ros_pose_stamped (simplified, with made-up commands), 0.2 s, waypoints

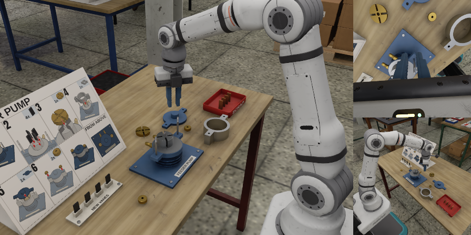R 535 -164 162, 0 0 -100, -77 -64 0, 16. Camera 113 694 725, 36 -76 -55, -90 -43 0
pose: {position: {x: 0.5351, y: -0.1637, z: 0.1616}, orientation: {x: 0.905, y: -0.426, z: -0.001, w: 0.000}}
gripper: {position: 0.0157}

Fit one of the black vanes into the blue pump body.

pose: {position: {x: 0.5515, y: -0.1015, z: 0.1644}, orientation: {x: 0.873, y: -0.487, z: -0.001, w: 0.001}}
